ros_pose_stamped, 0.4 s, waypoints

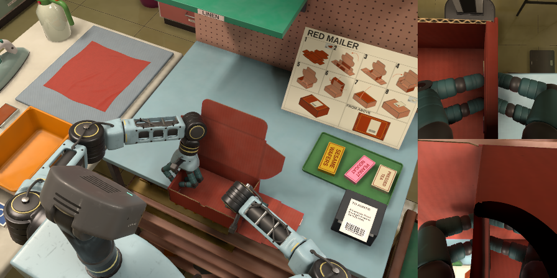R 487 -107 824, 40 2 -92, -5 100 0, 0, tips 19 -6 107, 19 7 107, -19 5 106, -19 -7 106. L 452 117 834, -44 5 -90, 1 100 5, 7, tips 19 13 107, 19 -11 104, -19 -10 106, -19 11 106. Base. Camera -118 -341 2011, 52 31 -79, 48 -88 -3
right_pose: {position: {x: 0.4868, y: -0.1072, z: 0.8237}, orientation: {x: -0.026, y: 0.978, z: 0.006, w: 0.205}}
right_gripper: {position: 0.0000}
right_thumb: {thumb_x: 0.0185, thumb_y: -0.0056, thumb_z: 0.1069}
right_index: {index_x: 0.0186, index_y: 0.0068, index_z: 0.1068}
right_middle: {middle_x: -0.0186, middle_y: 0.0054, middle_z: 0.1058}
right_ring: {ring_x: -0.0186, ring_y: -0.0074, ring_z: 0.1063}
left_pose: {position: {x: 0.4523, y: 0.1167, z: 0.8341}, orientation: {x: 0.002, y: -0.974, z: -0.024, w: 0.227}}
left_gripper: {position: 0.0070}
left_thumb: {thumb_x: 0.0186, thumb_y: 0.0126, thumb_z: 0.1071}
left_index: {index_x: 0.0186, index_y: -0.0106, index_z: 0.1038}
left_middle: {middle_x: -0.0186, middle_y: -0.0103, middle_z: 0.1055}
left_ring: {ring_x: -0.0186, ring_y: 0.0113, ring_z: 0.1058}
base: {forward: 0.0000, left: 0.0000, turn_left: 0.000}

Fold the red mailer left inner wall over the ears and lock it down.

right_pose: {position: {x: 0.4876, y: -0.1072, z: 0.8192}, orientation: {x: -0.027, y: 0.978, z: 0.007, w: 0.207}}
right_gripper: {position: 0.0002}
right_thumb: {thumb_x: 0.0185, thumb_y: 0.0045, thumb_z: 0.0996}
right_index: {index_x: 0.0186, index_y: -0.0078, index_z: 0.0948}
right_middle: {middle_x: -0.0186, middle_y: -0.0073, middle_z: 0.0948}
right_ring: {ring_x: -0.0186, ring_y: 0.0069, ring_z: 0.0950}
left_pose: {position: {x: 0.4539, y: 0.1160, z: 0.8235}, orientation: {x: 0.003, y: -0.974, z: -0.027, w: 0.225}}
left_gripper: {position: 0.0114}
left_thumb: {thumb_x: 0.0186, thumb_y: 0.0132, thumb_z: 0.1074}
left_index: {index_x: 0.0186, index_y: -0.0140, index_z: 0.1072}
left_middle: {middle_x: -0.0186, middle_y: -0.0115, middle_z: 0.1067}
left_ring: {ring_x: -0.0186, ring_y: 0.0125, ring_z: 0.1068}
base: {forward: -0.0001, left: 0.0000, turn_left: 0.000}
